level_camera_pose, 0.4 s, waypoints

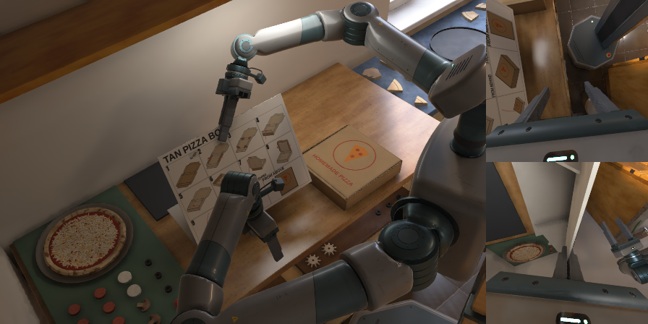R -145 971 1065, -31 67 -68, 51 -49 -71, 3. L -36 1081 772, 17 98 12, 60 0 -80, 90. Base. Camera 1279, -6 71 70, 100 9 0
R464743516469567432551451429003 L491770443517598512560500420090 B500500500

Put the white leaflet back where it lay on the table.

R464758516470567432551451430000 L491770443516598512560500420090
